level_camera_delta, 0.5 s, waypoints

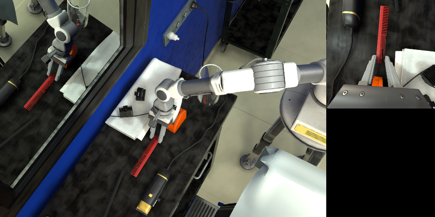R -84 1287 554, -20 93 -30, -86 -2 51, 26. Camera 1321, -4 88 47, 100 5 0

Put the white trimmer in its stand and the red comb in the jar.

R577376501545487497492
